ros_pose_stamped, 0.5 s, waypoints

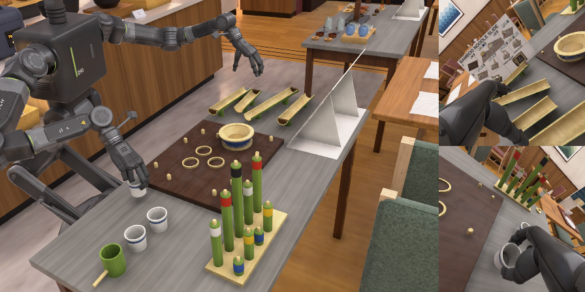R 407 -329 75, 0 0 -100, 90 -44 0, 49, tips 15 15 124, 24 78 126, 6 79 125, -10 40 63, -21 39 57. L 609 353 175, 0 0 -100, -93 36 0, 96, tips 15 12 123, 21 -106 124, 4 -106 125, -13 -107 122, -28 -104 102. Base. Camera 961 -1163 801, -26 80 -54, 96 27 -6
right_pose: {position: {x: 0.4074, y: -0.3290, z: 0.0753}, orientation: {x: -0.850, y: -0.528, z: 0.001, w: 0.001}}
right_gripper: {position: 0.0487}
right_thumb: {thumb_x: 0.0151, thumb_y: 0.0147, thumb_z: 0.1244}
right_index: {index_x: 0.0238, index_y: 0.0777, index_z: 0.1257}
right_middle: {middle_x: 0.0058, middle_y: 0.0790, middle_z: 0.1255}
right_ring: {ring_x: -0.0099, ring_y: 0.0398, ring_z: 0.0629}
right_little: {little_x: -0.0210, little_y: 0.0389, little_z: 0.0566}
left_pose: {position: {x: 0.6093, y: 0.3526, z: 0.1751}, orientation: {x: 0.568, y: -0.823, z: 0.000, w: 0.000}}
left_gripper: {position: 0.0960}
left_thumb: {thumb_x: 0.0150, thumb_y: 0.0120, thumb_z: 0.1231}
left_index: {index_x: 0.0211, index_y: -0.1057, index_z: 0.1242}
left_middle: {middle_x: 0.0040, middle_y: -0.1062, middle_z: 0.1253}
left_ring: {ring_x: -0.0125, ring_y: -0.1069, ring_z: 0.1215}
left_little: {little_x: -0.0281, little_y: -0.1044, little_z: 0.1022}
base: {forward: 0.0000, left: 0.0000, turn_left: 0.000}

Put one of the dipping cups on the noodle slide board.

right_pose: {position: {x: 0.5003, y: -0.2301, z: 0.1156}, orientation: {x: -0.754, y: -0.657, z: 0.000, w: 0.001}}
right_gripper: {position: 0.0337}
right_thumb: {thumb_x: 0.0162, thumb_y: 0.0272, thumb_z: 0.1232}
right_index: {index_x: 0.0227, index_y: 0.0710, index_z: 0.1246}
right_middle: {middle_x: 0.0058, middle_y: 0.0720, middle_z: 0.1235}
right_ring: {ring_x: -0.0098, ring_y: 0.0408, ring_z: 0.0580}
right_little: {little_x: -0.0207, little_y: 0.0398, little_z: 0.0527}
left_pose: {position: {x: 0.6099, y: 0.3530, z: 0.1745}, orientation: {x: 0.568, y: -0.823, z: 0.000, w: 0.001}}
